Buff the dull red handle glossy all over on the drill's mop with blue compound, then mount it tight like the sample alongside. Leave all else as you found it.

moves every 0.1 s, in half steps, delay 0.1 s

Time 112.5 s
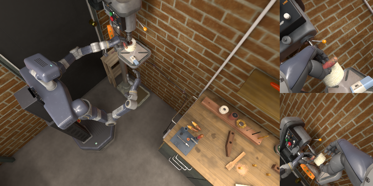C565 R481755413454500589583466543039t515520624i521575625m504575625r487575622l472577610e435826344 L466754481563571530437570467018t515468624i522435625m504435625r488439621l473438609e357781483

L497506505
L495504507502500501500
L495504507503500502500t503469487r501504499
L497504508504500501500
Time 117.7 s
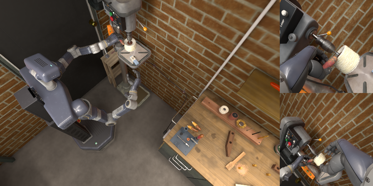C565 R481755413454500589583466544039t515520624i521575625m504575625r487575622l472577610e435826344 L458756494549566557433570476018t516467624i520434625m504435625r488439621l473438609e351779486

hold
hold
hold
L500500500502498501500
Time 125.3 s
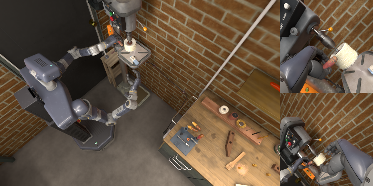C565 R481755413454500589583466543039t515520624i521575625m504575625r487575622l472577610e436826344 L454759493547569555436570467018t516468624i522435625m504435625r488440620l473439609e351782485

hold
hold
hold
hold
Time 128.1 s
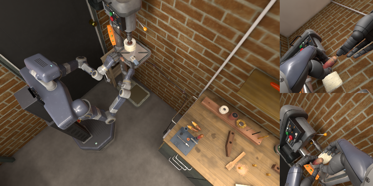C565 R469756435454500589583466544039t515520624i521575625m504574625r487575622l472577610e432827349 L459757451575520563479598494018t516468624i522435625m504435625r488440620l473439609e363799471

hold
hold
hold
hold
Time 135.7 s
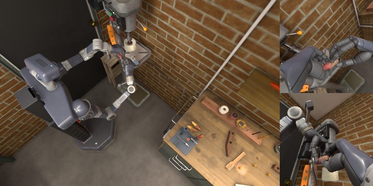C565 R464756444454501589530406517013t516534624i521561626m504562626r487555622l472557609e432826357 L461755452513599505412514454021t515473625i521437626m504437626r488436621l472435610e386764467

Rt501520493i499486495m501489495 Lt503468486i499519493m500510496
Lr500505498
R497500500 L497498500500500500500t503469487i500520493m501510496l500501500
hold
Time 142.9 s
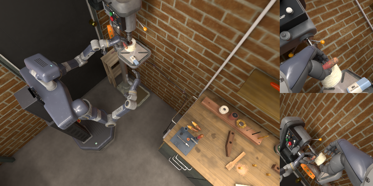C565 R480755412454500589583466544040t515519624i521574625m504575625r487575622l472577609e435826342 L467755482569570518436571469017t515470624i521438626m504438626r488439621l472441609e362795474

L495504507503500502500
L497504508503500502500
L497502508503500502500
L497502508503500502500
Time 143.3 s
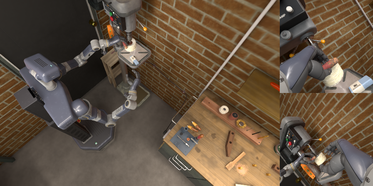C565 R480755413454500589583466544040t515519624i521574625m504575625r487575622l472577609e435826342 L466756484568570520436571471017t515470624i521438626m504438626r488439621l472441609e361795474

L498504503503500502500
L498506503505500503500
L497506505505500503500
L495504507505500503500
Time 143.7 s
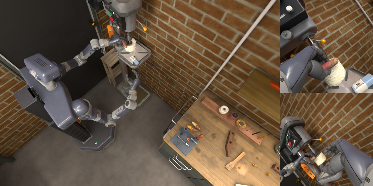C565 R480755413454500589583466544040t515519624i521574625m504575625r487575622l472577609e435826342 L466756486567571523434571474017t513470624i521438626m504438626r488438622l472442609e360795475

L497502508506500502500
L497502508
L495502507502500501500
L493500507503500502500
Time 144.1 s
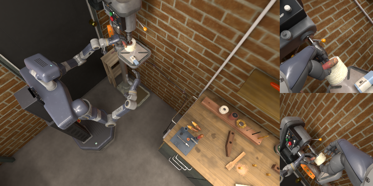C565 R480755413454500589583466544040t515519624i521574625m504575625r487575622l472577609e435826342 L465756488566571526433571477017t514470624i521438626m504438626r488438622l472442609e359795476

L494500508
L495500507502500501500t504470487r501507497
L495500507503498500500
L494500508504498501500
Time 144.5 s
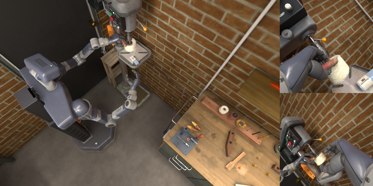C565 R480755412454500589583466544040t515519624i521574625m504575625r487575622l472577609e435826342 L464756489565571527432570478017t514470624i521438626m504438626r488438621l472442609e359794477

L494500508
L497500508503500502500
L497500508
L495500507504500501500
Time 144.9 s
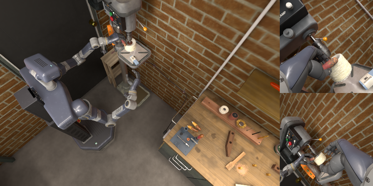C565 R480755413454500589583466544040t515519624i521574625m504575625r487575622l472577609e435826342 L463756492564571530432570479017t515470624i521438626m504438626r488439621l472442609e358794477

L495500507504500501500
L495500507503500502500
L495500507505500503500
L495500507506500502500
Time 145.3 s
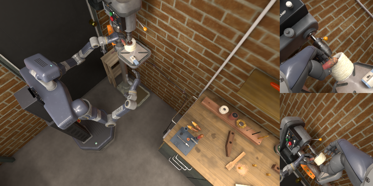C565 R480755413454500589583466544040t515519624i521574625m504575625r487575622l472577609e435826342 L463756493564570532431570481017t515470624i521438626m504438626r488439621l472442609e357793478

L495498507508500503500
L495498507509500504500
L497498505514498505500t502470488r500504498e494488508
L497500500514496505500
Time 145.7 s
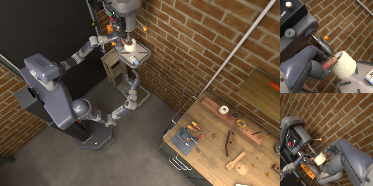C565 R480755413454500589583466544040t515519624i521574625m504575625r487575622l472577609e435826342 L462756496562570535430570485017t516470623i521437626m504438626r488440621l472442609e356792479

L495502497508494503500
L492502497502492501500
L491504496498490499500
L492504494497490498500
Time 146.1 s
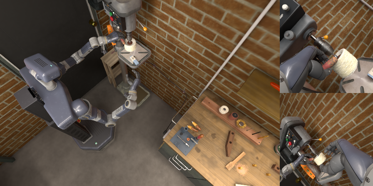C565 R480755412454500589583466544040t515519624i521574625m504575625r487575622l472577609e435826342 L461756496559569542429569486017t516470624i521437626m504438626r488440620l472442609e356792479

L492502494495490497500
L496502495493496495500
L499502494491502496500
L502502494491508496500
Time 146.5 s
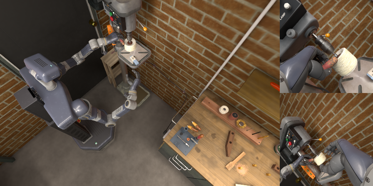C565 R480755412454500589583466544040t515519624i521574625m504575625r487575622l472577609e435826342 L460757495558569543432570479017t515470624i521438626m504438626r488440620l472442609e357794478

L503502495491510496500
L503502492492508497500
L502500490494506498500
L504500488
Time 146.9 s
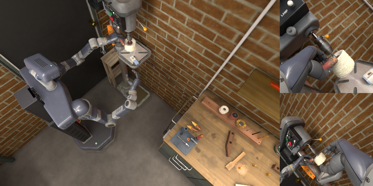C565 R480755413454500589583466544040t515519624i521574625m504575625r487575622l472577609e435826342 L460757494562570534432570478017t515470624i521438626m504438626r488440620l472442609e356795477

L505500489498504499500
L504500491497504498500
L501500491m501510496r501503499
L502500490497502500500
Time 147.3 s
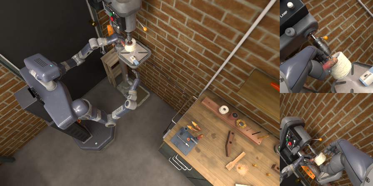C565 R480755412454500589583466544040t515519624i521574625m504575625r487575622l472577609e435826342 L461757492564571531432571479017t515470624i521438626m504438626r488440620l472442609e356795477

L504500488497504500500
L504498488
L504500488498502499500
L504500488497502498500
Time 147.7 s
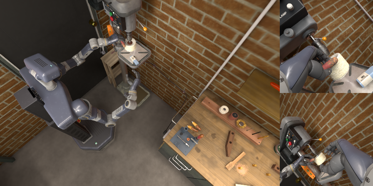C565 R480755413454500589583466544040t515519624i521574625m504575625r487575622l472577609e435826342 L462757489564571528432570478017t515470624i521438626m505438626r489440620l472442609e357795477

L502500490497502498500
L502500490498504499500
L504500488498504499500t503470488r500502500
L504500491496504499500
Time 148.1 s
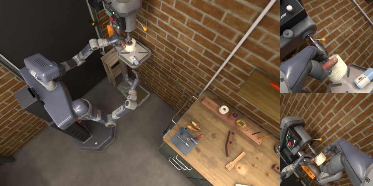C565 R480755413454500589583466544040t515519624i521574625m504575625r487575622l472577609e435826342 L463757487566571526432571479017t515470624i521438626m505438626r489440620l472442609e357796476

L502498490494504498500
L502498490495506497500
L502498490495506497500
L501498491496504499500
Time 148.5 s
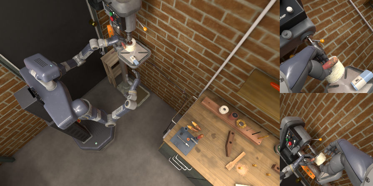C565 R480755413454500589583466544040t515519624i521574625m504575625r487575622l472577609e435826342 L464757485568571521433571479017t516470624i521438626m505438626r488440621l472442609e358796476

L502500490496504499500
L502498490497504498500
L502500490497504498500
L501500488498504499500
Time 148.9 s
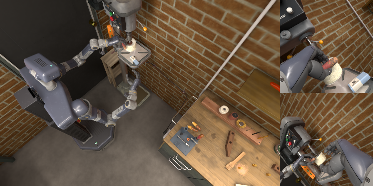C565 R480755412454500589583466544040t515519624i521574625m504575625r487575622l472577609e435826342 L465757483569570517433571478017t516470624i521438626m505438626r488440621l472442609e358796475

L500502490500504500500
L499504494504504501500
L498504496506504502500
L497504498508504503500
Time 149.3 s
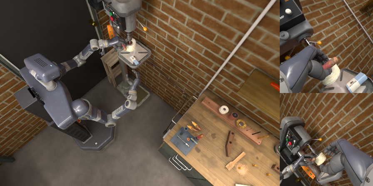C565 R480755412454500589583466544040t515519624i521574625m504575625r487575622l472577609e435826342 L465758481569570516432571481017t516470624i521438626m505439626r488440621l472442609e358797475

L497504498509504501500
L496504499507504500500
L494504501504502501500
L497502505502498501500t503467486i499521492m500511495r499502499l500502500
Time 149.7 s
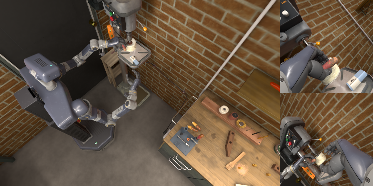C565 R480755412454500589583466544040t515519624i521574625m504575625r487575622l472577609e435826342 L464759481569570518431571486017t516470624i521438626m505439626r488440621l472442609e357797476

L497500508
L497500508500496500500
L496500509500494500500e497496505
L498500506502494501500
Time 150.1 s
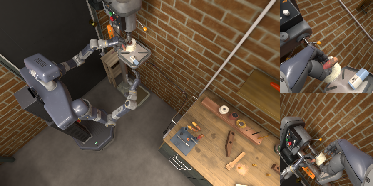C565 R480755413454500589583466544040t515519624i521574625m504575625r487575622l472577609e435826342 L464759483568570520431571486017t517470624i521438626m505439626r487440620l472443609e356797476

L497500508502494501500
hold
hold
hold
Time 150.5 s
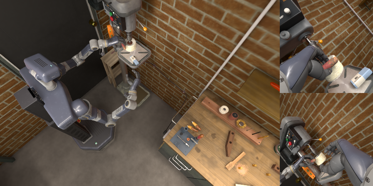C565 R480755413454500589583466544040t515519624i521574625m504575625r487575622l472577609e435826342 L463759485567571523431571484017t517470624i521438626m505439625r487440620l472443609e356797476

hold
hold
L499502502500498500500
L498502506500494500500
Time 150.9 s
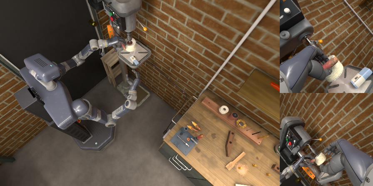C565 R480755413454500589583466544040t515519624i521574625m504575625r487575622l472577609e435826342 L463759485567570523431571484017t517470624i521438626m505439625r487440620l472443609e356797476

L497500508500494500500
L498500506499496502500
L497502508499496502500
L497502508500496500500
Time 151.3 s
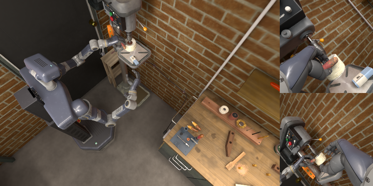C565 R480755413454500589583466544040t515519624i521574625m504575625r487575622l472577609e435826342 L463759486566571525432571481017t517470624i521438626m505439625r487440620l472443609e356797476

L497502508500496500500
L497502508502496501500
L497500508502496501500
L497500508
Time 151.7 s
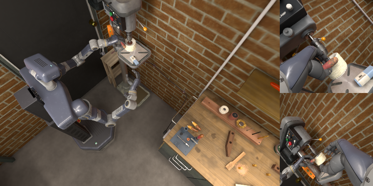C565 R480755413454500589583466544040t515519624i521574625m504575625r487575622l472577609e435826342 L462759489565570528433571479017t517470624i521438626m505439625r487440620l472443609e356797476

L497500508500498500500
L497502508500496500500
L495502507500496500500
L497500505499496502500
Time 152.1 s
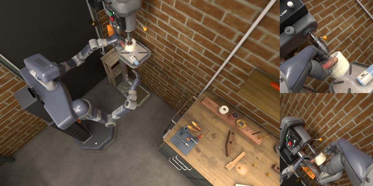C565 R480755413454500589583466544040t515519624i521574625m504575625r487575622l472577609e435826342 L461759491565570530433571478017t516470624i521438626m505439625r487440620l472443609e355797476

L497500508499496502500
L497500508500496500500
L495502507500494500500
L494500505500494500500
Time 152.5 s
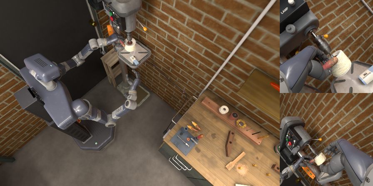C565 R480755413454500589583466544040t515519624i521574625m504575625r487575622l472577609e435826342 L460759493563571531433571476017t516470624i521438626m505438625r487440620l472443609e355797476

L497498500502494501500
L498498503502488501500
L496498502503486500500
L496498502504486501500
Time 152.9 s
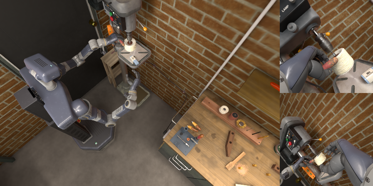C565 R480755413454500589583466544040t515519624i521574625m504575625r487575622l472577609e435826342 L459759494561571536435570472017t516470624i521438626m505439625r487440621l472443609e356797476

L497494500509488504500
L500490497514492508500
L502486497519496508500
L502486497519496508500
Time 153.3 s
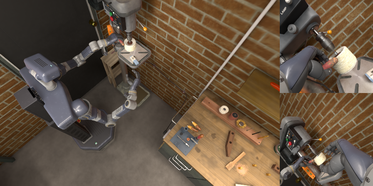C565 R480755413454500589583466544040t515519624i521574625m504575625r487575622l472577609e435826342 L458759495555570545435570471017t516470624i521438626m505438626r487440621l472443609e358796475

L501488496519494508500
L501488496520490507500
L499492494520486507500
L496494492517484507500
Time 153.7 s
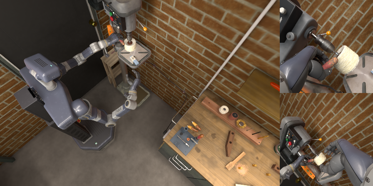C565 R480755413454500589583466544040t515519624i521574625m504575625r487575622l472577609e435826342 L459756495549566557432570477017t516470624i521438626m505438626r487440621l472443609e360793476

L497496493517482507500e517484500
L499496494517482507500
L499496494515482506500
L500496493514484505500
